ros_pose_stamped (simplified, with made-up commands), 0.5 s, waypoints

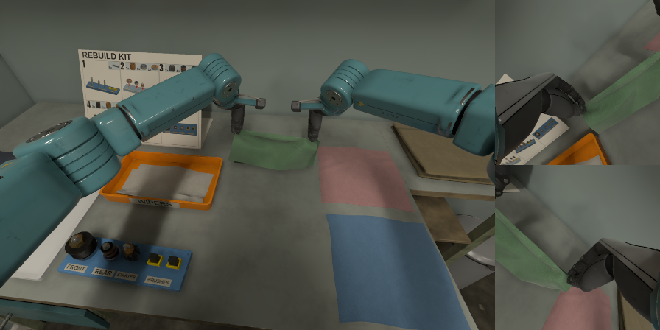R 700 -105 143, 0 0 -100, 100 0 0, 0, tips 15 34 124, 20 46 124, 5 47 124. L 700 105 143, 0 0 -100, -100 0 0, 0, tips 17 -45 125, 22 -59 125, 4 -47 126. Base. Head 7 45. Camera 159 10 540, 71 9 -70, 12 -99 0
right_pose: {position: {x: 0.7003, y: -0.1053, z: 0.1428}, orientation: {x: -0.705, y: -0.709, z: -0.001, w: 0.000}}
right_gripper: {position: 0.0000}
right_thumb: {thumb_x: 0.0149, thumb_y: 0.0338, thumb_z: 0.1242}
right_index: {index_x: 0.0202, index_y: 0.0461, index_z: 0.1242}
right_middle: {middle_x: 0.0047, middle_y: 0.0465, middle_z: 0.1240}
left_pose: {position: {x: 0.7000, y: 0.1050, z: 0.1427}, orientation: {x: 0.708, y: -0.706, z: -0.002, w: 0.001}}
left_gripper: {position: 0.0000}
left_thumb: {thumb_x: 0.0170, thumb_y: -0.0449, thumb_z: 0.1245}
left_index: {index_x: 0.0216, index_y: -0.0586, index_z: 0.1248}
left_middle: {middle_x: 0.0041, middle_y: -0.0473, middle_z: 0.1260}
base: {forward: 0.0000, left: 0.0000, turn_left: 0.000}
head: {pan: 0.121, tilt: 0.779}

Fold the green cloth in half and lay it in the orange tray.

right_pose: {position: {x: 0.6933, y: -0.1060, z: 0.1923}, orientation: {x: -0.709, y: -0.706, z: -0.001, w: 0.000}}
right_thumb: {thumb_x: 0.0160, thumb_y: 0.0434, thumb_z: 0.1212}
right_index: {index_x: 0.0203, index_y: 0.0410, index_z: 0.1220}
right_middle: {middle_x: 0.0047, middle_y: 0.0450, middle_z: 0.1232}
left_pose: {position: {x: 0.6941, y: 0.1051, z: 0.1922}, orientation: {x: 0.708, y: -0.706, z: -0.003, w: 0.001}}
left_thumb: {thumb_x: 0.0163, thumb_y: -0.0552, thumb_z: 0.1207}
left_index: {index_x: 0.0212, index_y: -0.0543, index_z: 0.1234}
left_middle: {middle_x: 0.0046, middle_y: -0.0426, middle_z: 0.1235}
base: {forward: 0.0000, left: 0.0002, turn_left: 0.000}
head: {pan: 0.123, tilt: 0.779}
